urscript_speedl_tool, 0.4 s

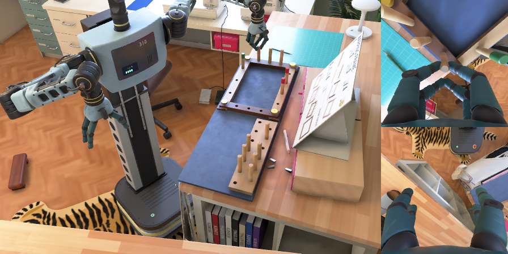R -349 831 883, 0 100 0, 79 0 62, 112, tips 19 -66 131, 19 66 131, -19 66 131, -19 -66 131. L 237 1017 1624, 1 100 0, -92 1 -38, 7, tips 19 12 129, 19 -11 129, -19 -5 128, -19 5 128. Base. Camera 2049, -6 69 73, 100 9 0

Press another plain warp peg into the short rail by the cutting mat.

speedl(in_tool([0.000, -0.002, 0.000, 0.00, 0.00, 0.00]), a=5) # right
rq_move(0) # right
set_thumb([0.000, 0.000, 0.000]) # right
set_index([0.000, 0.000, 0.000]) # right
set_middle([0.000, 0.000, 0.000]) # right
set_ring([0.000, 0.000, 0.000]) # right
speedl(in_tool([0.000, 0.000, 0.016, 0.00, -0.01, 0.00]), a=5) # left
rq_move(255) # left
set_thumb([0.000, 0.000, 0.000]) # left
set_index([0.000, -0.002, 0.003]) # left
set_middle([0.000, 0.000, 0.000]) # left
set_ring([0.000, 0.000, 0.000]) # left
set_base([0.000, 0.000, 0.000])
